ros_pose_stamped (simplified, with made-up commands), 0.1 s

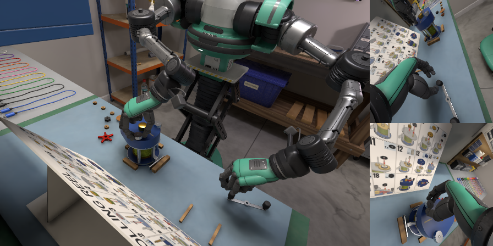R 566 47 149, 2 -2 -100, 71 -70 3, 19, tips 12 27 124, 24 61 125, 6 61 125, -9 40 58, -22 41 52. L 487 350 83, 0 -3 -100, -35 94 -3, 31, tips 15 -24 124, 24 -70 126, 6 -70 125, -10 -40 66, -22 -39 59. Base. Camera 857 358 525, -70 -38 -60, -56 82 12
right_pose: {position: {x: 0.5657, y: 0.0474, z: 0.1493}, orientation: {x: 0.922, y: 0.386, z: 0.006, w: 0.016}}
right_gripper: {position: 0.0193}
right_thumb: {thumb_x: 0.0116, thumb_y: 0.0270, thumb_z: 0.1241}
right_index: {index_x: 0.0238, index_y: 0.0612, index_z: 0.1249}
right_middle: {middle_x: 0.0064, middle_y: 0.0614, middle_z: 0.1246}
right_ring: {ring_x: -0.0093, ring_y: 0.0404, ring_z: 0.0578}
right_little: {little_x: -0.0219, little_y: 0.0413, little_z: 0.0521}
left_pose: {position: {x: 0.4873, y: 0.3502, z: 0.0831}, orientation: {x: 0.178, y: -0.984, z: 0.015, w: 0.000}}
left_gripper: {position: 0.0309}
left_thumb: {thumb_x: 0.0151, thumb_y: -0.0239, thumb_z: 0.1243}
left_index: {index_x: 0.0238, index_y: -0.0698, index_z: 0.1256}
left_middle: {middle_x: 0.0063, middle_y: -0.0698, middle_z: 0.1253}
left_ring: {ring_x: -0.0097, ring_y: -0.0404, ring_z: 0.0662}
left_little: {little_x: -0.0216, little_y: -0.0394, little_z: 0.0592}
base: {forward: 0.0000, left: 0.0000, turn_left: 0.000}

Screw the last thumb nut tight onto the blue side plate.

right_pose: {position: {x: 0.5650, y: 0.0475, z: 0.1490}, orientation: {x: 0.923, y: 0.386, z: 0.002, w: 0.016}}
right_gripper: {position: 0.0235}
right_thumb: {thumb_x: 0.0137, thumb_y: 0.0251, thumb_z: 0.1241}
right_index: {index_x: 0.0238, index_y: 0.0648, index_z: 0.1250}
right_middle: {middle_x: 0.0064, middle_y: 0.0640, middle_z: 0.1246}
right_ring: {ring_x: -0.0092, ring_y: 0.0403, ring_z: 0.0578}
right_little: {little_x: -0.0216, little_y: 0.0413, little_z: 0.0522}
left_pose: {position: {x: 0.4874, y: 0.3503, z: 0.0828}, orientation: {x: 0.178, y: -0.984, z: 0.016, w: 0.001}}
left_gripper: {position: 0.0310}
left_thumb: {thumb_x: 0.0153, thumb_y: -0.0235, thumb_z: 0.1243}
left_index: {index_x: 0.0238, index_y: -0.0699, index_z: 0.1256}
left_middle: {middle_x: 0.0063, middle_y: -0.0699, middle_z: 0.1252}
left_ring: {ring_x: -0.0097, ring_y: -0.0405, ring_z: 0.0658}
left_little: {little_x: -0.0212, little_y: -0.0394, little_z: 0.0587}
base: {forward: 0.0000, left: 0.0001, turn_left: 0.000}
